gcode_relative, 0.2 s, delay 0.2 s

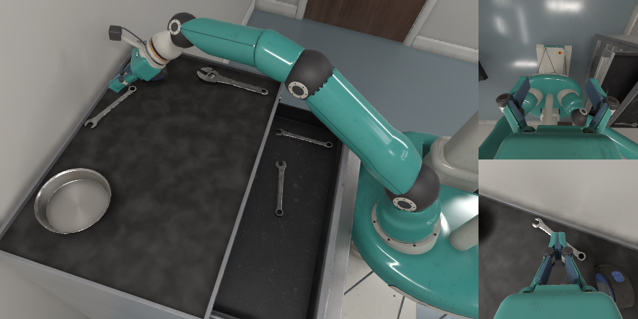R 6 -916 1039, 29 -69 -67, -92 -39 0, 0. L 436 -48 1208, 0 0 -100, 0 -100 0, 96. Camera 540 -495 1687, -55 -9 -83, -28 96 8

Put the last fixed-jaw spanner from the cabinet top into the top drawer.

T1 G91 G1 X4.7 Y-9.7 Z-22.1 A0.1 B-0.5 C0.4 S0.3
